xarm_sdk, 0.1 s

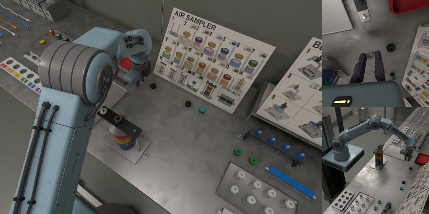R 660 200 75, 1 0 -100, 100 1 1, 21. Base. Camera 285 -125 664, 45 26 -86, 55 -83 4
arm.set_servo_cartesian([660.2, 200.0, 74.6, 179.5, 0.1, 90.5])
arm.set_gripper_position(248)
base.move(0.0, 0.0, 0.0)

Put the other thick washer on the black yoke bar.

arm.set_servo_cartesian([625.7, 174.6, 109.4, 179.8, 0.2, 90.5])
arm.set_gripper_position(191)
base.move(0.0, 0.2, 0.0)
